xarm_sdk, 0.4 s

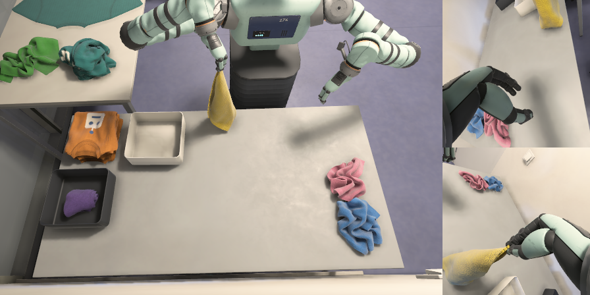R 386 -206 1122, 0 0 -100, 91 42 -1, 0, tips 12 35 105, 19 42 105, 5 38 104. L 398 184 972, -11 13 -98, -63 76 17, 39, tips 13 -14 104, 18 -65 105, 4 -65 105. Base. Camera 985 -192 1797, -42 -2 -91, 2 100 -3
right.set_servo_cartesian([386.2, -205.9, 1122.4, -179.6, 0.1, 114.8])
right.set_gripper_position(0)
right.move_thumb(11.9, 34.8, 104.8)
right.move_index(18.5, 42.0, 105.5)
right.move_middle(5.0, 37.5, 104.2)
left.set_servo_cartesian([397.7, 184.2, 972.0, 170.1, 0.0, -140.2])
left.set_gripper_position(413)
left.move_thumb(12.7, -13.5, 104.4)
left.move_index(17.9, -65.3, 105.3)
left.move_middle(3.7, -65.3, 105.3)
base.move(0.0, 0.0, 0.0)

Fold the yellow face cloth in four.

right.set_servo_cartesian([410.8, -181.7, 1097.6, -178.6, 0.1, 114.9])
right.move_thumb(14.9, 55.2, 95.9)
right.move_index(16.0, 27.5, 98.8)
right.move_middle(4.5, 33.6, 102.0)
left.set_servo_cartesian([397.6, 184.3, 972.0, 170.1, 0.0, -140.2])
left.set_gripper_position(415)
left.move_thumb(12.8, -13.3, 104.4)
left.move_index(17.9, -65.4, 105.3)
left.move_middle(3.6, -64.8, 105.3)
base.move(0.0, -0.1, 0.0)
